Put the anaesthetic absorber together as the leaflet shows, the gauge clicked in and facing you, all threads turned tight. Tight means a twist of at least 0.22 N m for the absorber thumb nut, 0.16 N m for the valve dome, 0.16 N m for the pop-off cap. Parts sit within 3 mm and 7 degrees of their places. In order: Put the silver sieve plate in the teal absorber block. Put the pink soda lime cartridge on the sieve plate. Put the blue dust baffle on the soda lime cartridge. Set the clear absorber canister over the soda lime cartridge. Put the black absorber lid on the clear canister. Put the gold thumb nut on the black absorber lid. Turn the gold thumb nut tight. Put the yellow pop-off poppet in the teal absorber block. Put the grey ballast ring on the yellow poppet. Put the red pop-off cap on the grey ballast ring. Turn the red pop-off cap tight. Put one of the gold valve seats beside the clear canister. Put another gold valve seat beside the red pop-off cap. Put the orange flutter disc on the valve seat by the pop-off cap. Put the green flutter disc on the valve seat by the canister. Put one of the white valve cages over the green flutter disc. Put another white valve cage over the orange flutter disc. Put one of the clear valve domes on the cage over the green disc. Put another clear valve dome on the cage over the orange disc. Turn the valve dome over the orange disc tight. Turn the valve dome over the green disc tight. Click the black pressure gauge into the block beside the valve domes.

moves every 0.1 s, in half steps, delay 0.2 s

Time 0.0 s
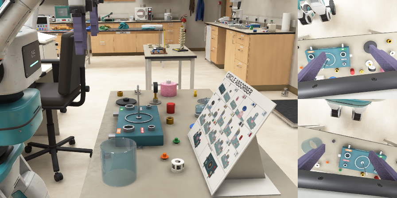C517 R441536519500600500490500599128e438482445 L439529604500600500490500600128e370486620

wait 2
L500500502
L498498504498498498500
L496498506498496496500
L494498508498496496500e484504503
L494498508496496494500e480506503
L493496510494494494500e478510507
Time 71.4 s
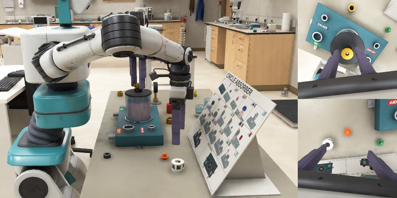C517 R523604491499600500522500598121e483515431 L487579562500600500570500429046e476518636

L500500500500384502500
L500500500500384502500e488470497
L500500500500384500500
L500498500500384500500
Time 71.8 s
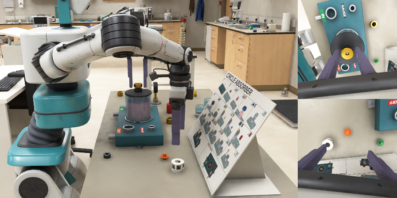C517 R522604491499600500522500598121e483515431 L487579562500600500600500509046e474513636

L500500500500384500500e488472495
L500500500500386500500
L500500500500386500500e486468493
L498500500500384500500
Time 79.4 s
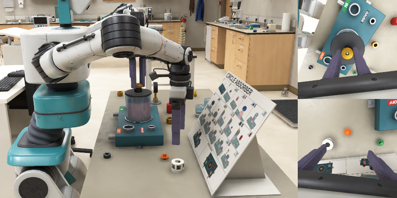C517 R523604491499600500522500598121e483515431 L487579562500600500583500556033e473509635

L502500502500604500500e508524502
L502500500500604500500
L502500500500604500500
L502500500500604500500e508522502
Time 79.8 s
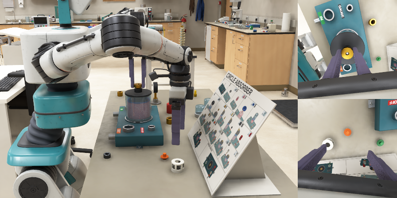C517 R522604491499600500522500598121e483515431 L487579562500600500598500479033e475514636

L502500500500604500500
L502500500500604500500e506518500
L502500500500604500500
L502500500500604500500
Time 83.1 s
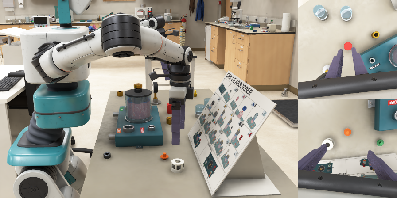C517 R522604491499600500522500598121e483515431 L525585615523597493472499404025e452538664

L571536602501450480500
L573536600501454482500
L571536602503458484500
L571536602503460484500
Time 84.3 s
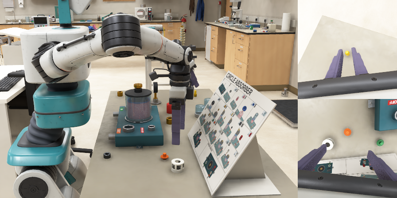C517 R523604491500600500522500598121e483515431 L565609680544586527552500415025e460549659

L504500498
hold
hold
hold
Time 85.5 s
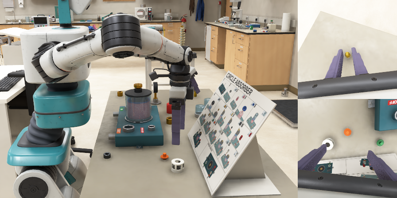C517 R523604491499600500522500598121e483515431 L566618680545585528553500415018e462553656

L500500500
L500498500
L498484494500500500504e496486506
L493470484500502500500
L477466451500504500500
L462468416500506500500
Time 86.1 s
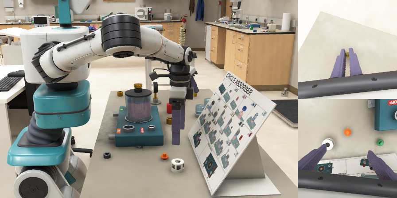C517 R523604491499600500522500598121e483515431 L566617680545585528553500415011e461552657

L454470395500508500500
L450472387500508502500
L448474385498508502500
L448474383498510502500
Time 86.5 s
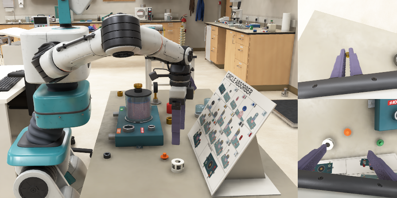C517 R523604491499600500522500598121e483515431 L559609664547584527549500413011e455549662

L448476383500512502500e502488500
L450476381500512502500e514486493
L450476379498512502500
L448476381498514502500
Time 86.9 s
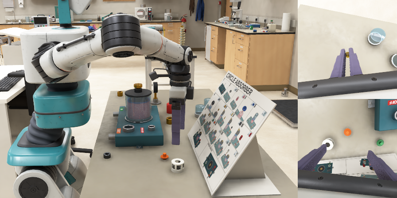C517 R523604491499600500522500598121e483515431 L548603638548584523543500410011e453547664

L448476381500516502500
L450476381500516500500
L450476381500514500500
L448476381500514502500
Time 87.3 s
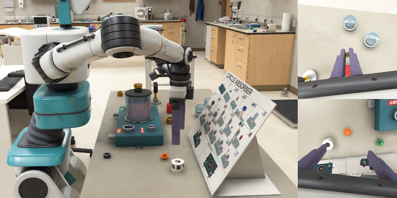C517 R522604491499600500522500598121e483515431 L536597608551585517532500405011e461546658

L448476383500516502500
L450476383498516502500
L448476383498514500500
L448476383500512500500e557458409
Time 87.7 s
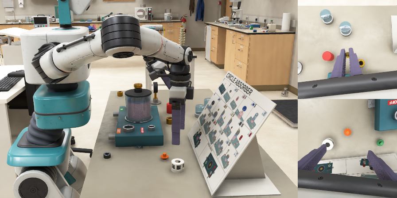C517 R523604491499600500522500598121e483515431 L526592585552585512522501402011e470545649

L448480383500510500500e549432403
L448488383500510502500e540434396
L448502383498510502500e528444389
L450516387498510500500
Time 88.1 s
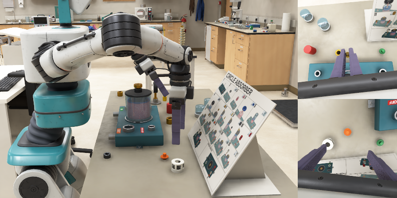C517 R523604491499600500522500598121e484515431 L515587559553584507513500401011e483536629

L457540406498508500500
L470562430498508502500
L484558463
L493540488
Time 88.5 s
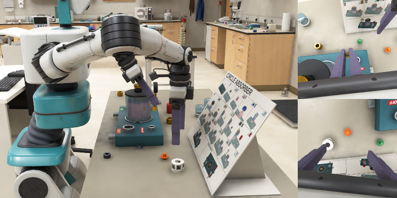C517 R522604491499600500522500598121e483515431 L504591535553585504506501400011e488530605

L498520496500502500500
hold
hold
L500500502
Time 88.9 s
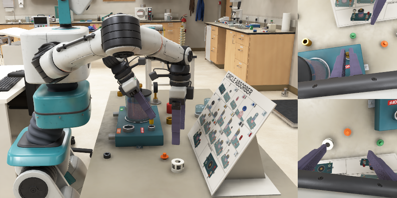C517 R523604491499600500522500598121e483515431 L502601530553585502504500400011e489535600

hold
hold
L500506500
L500514500
L500522500
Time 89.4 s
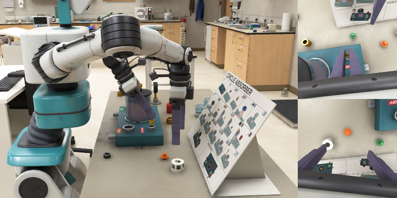C517 R523604491499600500522500598121e483515431 L502601530553585502503500400011e489535600

L500526500
L500522500
L500514500
L500506500
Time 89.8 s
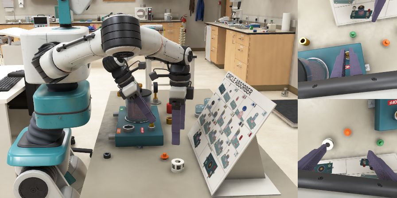C517 R523604491499600500522500598121e483515431 L502605530553585502504500400011e489537599

hold
hold
L500502500500500500513
hold
hold
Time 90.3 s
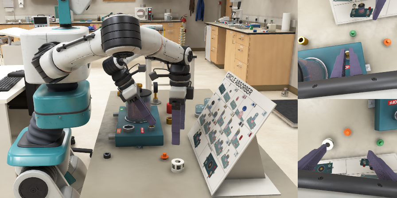C517 R523604491499600500522500598121e483515431 L502607530553585502503500400011e489538599

hold
L500488500
L500468500500498500500
R488500501500500500460 L507450510500490502500
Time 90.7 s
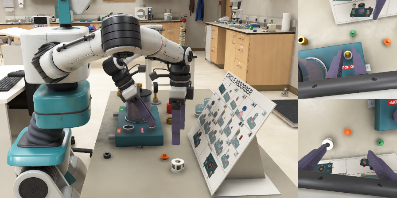C517 R523604491499600500522500598121e483515431 L502607530553585502503500400024e489539599

R466502504502498502460 L520438529500478508500
R431504508502494508460 L541444556497464512530e494454536
R395506512503490516500 L562468581497452514500e491456554
R373508513505486522460e481504479 L571490596495442516500
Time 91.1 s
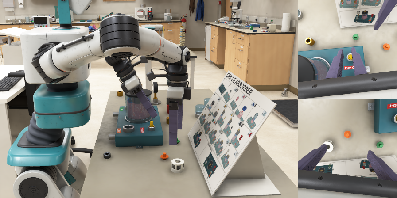C517 R519604491499600500522500598120e482515429 L504597533550586506512500401024e489534601

R365508513504484528460e489506485 L567504598491436518500
R361508515504482532460e498510494 L557510595489432517500
R359508514502480532460e506512500 L545514591487432515500
R371518511502482528500e513514511 L533512588485432513500
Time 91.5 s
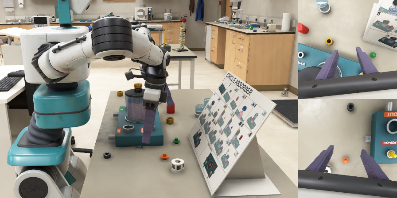C517 R493605494484599502512500599081e479516425 L518593553533592520552499415054e487529614

R389538510501486524477 L523510589485432511500
R421548508501492518500 L515510595483434509500
R462542504501496510500e519540511 L509512599482434507500
R488528501500498504500e510536499 L502514606482434505500
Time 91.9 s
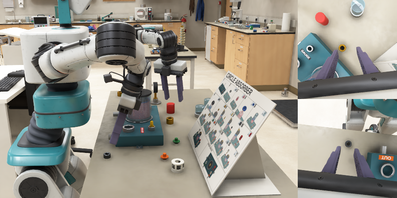C517 R465610496464593499499500600039e482520427 L526596573511597521588500453054e484534626

R498512500 L496516612482438501500
L492528608484446499500
R500500500 L493542594486456499500
L496546566490468499500
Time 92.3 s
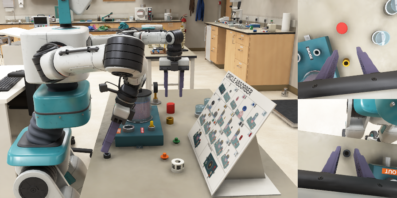C517 R460617496460591499497500600039e485526428 L526599597500600508600500502054e474539645

L500540534496480498500
L501528512498490498500
L500512502500496500500
L500502500
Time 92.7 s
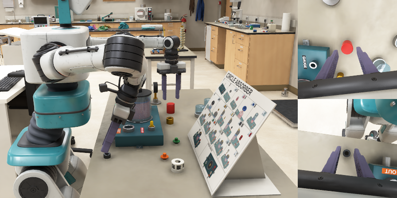C517 R460617496460591499497500600039e485526428 L525608612500600500596500528054e464544655

hold
hold
R502514500
R502528500
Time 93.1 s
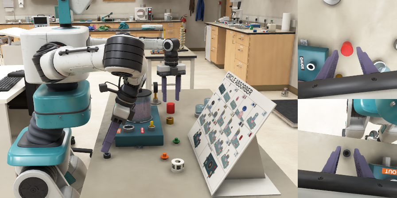C517 R460617496460591499497500600039e485526428 L525610612500600500596500530054e464545656

R500530500
R500524500500500500478
R500512500
hold
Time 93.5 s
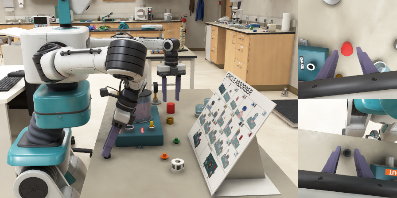C517 R460621496460591498497500600039e486528429 L525610612500600500596500529054e464545655

hold
hold
hold
R500496500
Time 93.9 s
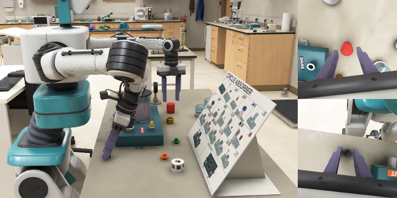C517 R460623496460591498497500600024e486529429 L525610612500600500596500529054e464545655

R502478502
R506456504
R525436519
R548424541e516456533
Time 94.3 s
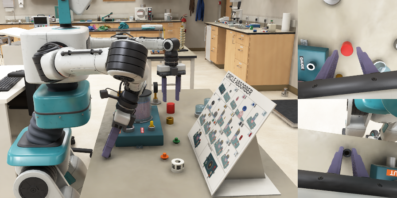C517 R460621497460592499497500600024e486528429 L525610612500600500596500529054e464545655

R573438562e535462558
R590458575e546478575 Le502492502
R596468579e546488581
R596472579502500500500e542494584
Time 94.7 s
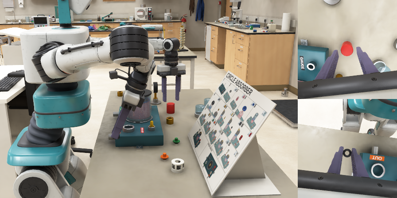C517 R470607505460592498497500600024e489520435 L525610612500600500596500529054e464545655

R590478575e534498580
R581486566
R556498547
R531510526
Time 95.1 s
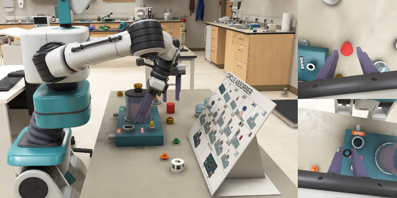C517 R491600523458591498496500600024e498519454 L525610612500600500596500529054e464544656

R515510511
hold
hold
R500500498
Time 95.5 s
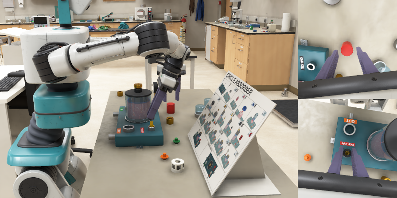C517 R499601530459591499496500600024e501521463 L525610612500600500596500529054e464544656

L500504500
R500506500 L500524498
R500512500 L498544498
R502516500 L498548498
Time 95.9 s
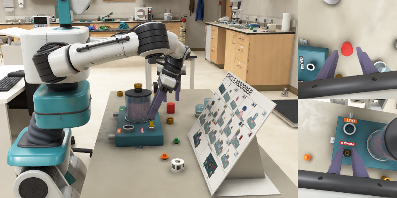C517 R499601530459591499496500600024e501521462 L525611612500600500596500529054e464544656

R502518500 L500538500500500500478
R500524500 L500520500
R498526498
R500516498
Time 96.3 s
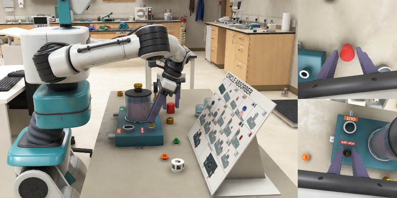C517 R499605530459591499496500600024e501523463 L525620611500600500596500529052e464548655

R500506500
hold
L500500500500500500492
R500502500
hold
hold
R500502500500500500513
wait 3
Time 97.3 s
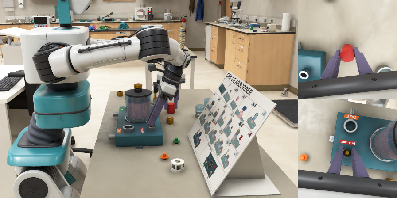C517 R499607530459591499496500600024e502524463 L525620611500600500596500529039e464549655

hold
hold
L500488500500498500500
L500466498500492500500
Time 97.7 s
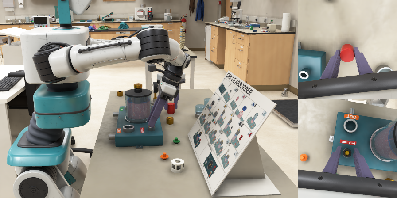C517 R499608530459591499496500600037e502525463 L525620611500600500596500529039e464549655

R500490500 L503446474500480500500
R500474500 L507434438502466500500
R508462492500500498500e492474494 L509438406502452502500e549470445
R525458477500500494500 L510456388502438502500
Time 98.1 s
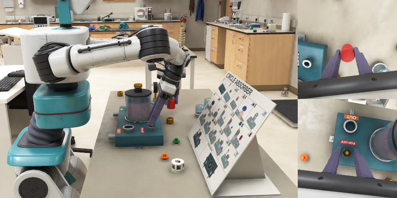C517 R499606530459591499496500600037e502524463 L525611607500600500592500540039e465546654

R546464458501500488500 L508472384502430502500
R571470438501500482500 L502482388502428502500
R588474427499500478500 L492486395502426502500
R592478423500500472500e475480453 L481486401500426502500e529492437
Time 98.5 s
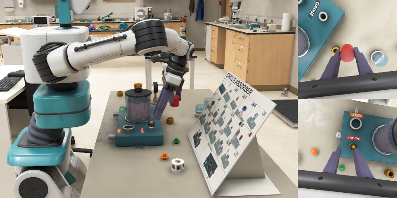C517 R507598523466594499496500600037e499519458 L527602583498600502563500578039e477542640

R592478421500500470500e473480452 L471486404500426502500e523490443
R592476421500500470500e474488455 L461486404500426502500e519494445
R588480425499500474500e478494463 L447486403500426502500e515496447
R580488432499500480500 L433486400498428502500
